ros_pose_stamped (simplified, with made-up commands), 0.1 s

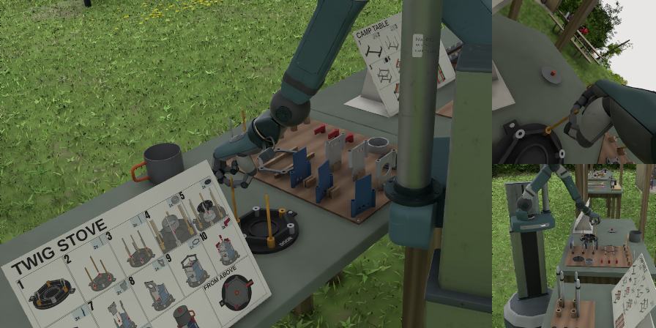R 59 558 103, 0 12 -99, 4 99 12, 0, tips 18 36 106, 19 52 107, 7 45 64. Base. Camera -865 66 737, 78 38 -49, 39 -92 -10
pose: {position: {x: 0.0590, y: 0.5576, z: 0.1032}, orientation: {x: -0.017, y: -0.998, z: -0.062, w: 0.003}}
gripper: {position: 0.0000}
thumb: {thumb_x: 0.0178, thumb_y: 0.0365, thumb_z: 0.1059}
index: {index_x: 0.0191, index_y: 0.0523, index_z: 0.1074}
middle: {middle_x: 0.0067, middle_y: 0.0446, middle_z: 0.0643}
base: {forward: 0.0000, left: 0.0000, turn_left: 0.000}

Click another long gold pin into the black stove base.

pose: {position: {x: 0.0592, y: 0.5570, z: 0.0962}, orientation: {x: -0.017, y: -0.998, z: -0.060, w: 0.003}}
thumb: {thumb_x: 0.0209, thumb_y: 0.0534, thumb_z: 0.0970}
index: {index_x: 0.0227, index_y: 0.0373, index_z: 0.0967}
middle: {middle_x: 0.0067, middle_y: 0.0447, middle_z: 0.0630}
base: {forward: 0.0001, left: 0.0000, turn_left: 0.000}
